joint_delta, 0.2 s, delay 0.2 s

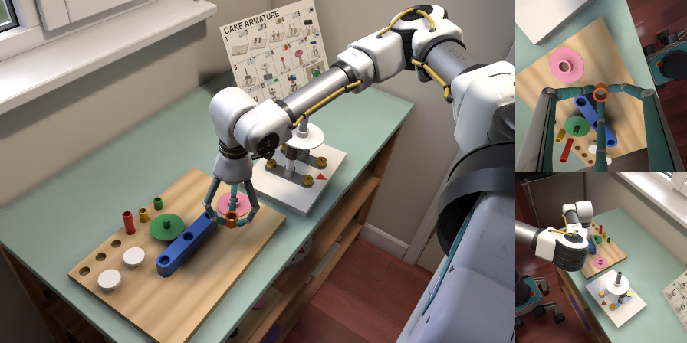R joints 82 57 -107 124 72 -73 -52, 462 -227 87, 0 0 -100, -54 84 0, 26, tips 0 -20 198, 17 10 199, -16 10 199. Torso joints 427. Base. Camera 86 277 830, 39 -62 -69, -81 -58 7

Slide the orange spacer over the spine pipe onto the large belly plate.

R592608538507610436362485t500508498i488493496m512494496 B500500500
